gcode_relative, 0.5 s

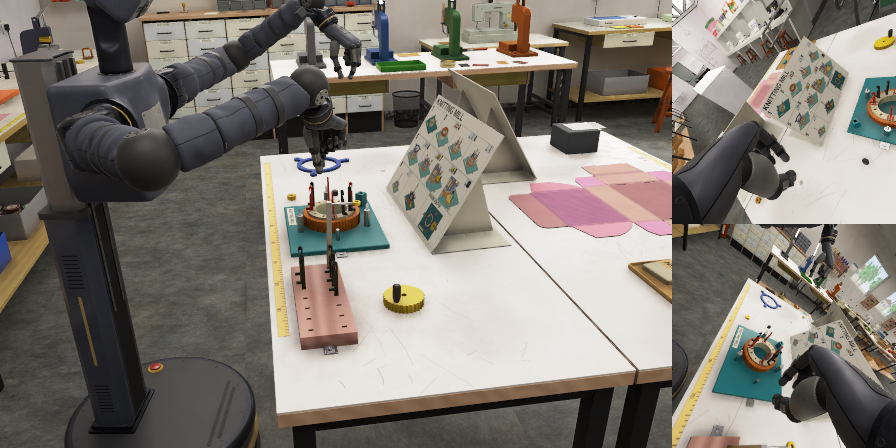R 505 -155 233, 2 9 -100, 15 98 10, 4, tips 15 33 124, 15 61 126, 6 43 74, -10 40 66, -21 39 59. L 546 375 318, 0 0 -100, -91 42 0, 5, tips 16 -32 124, 16 -61 125, 6 -44 74, -9 -40 65, -21 -39 59. Base. Camera 597 -1322 629, -5 91 -41, 100 4 -3

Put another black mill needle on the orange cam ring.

T1 G91 G1 X24.6 Y-127.6 Z-33.9 A0.0 B0.2 C9.4 S4.4
T2 G91 G1 X0.0 Y0.0 Z0.0 A0.0 B0.0 C0.0 S4.9
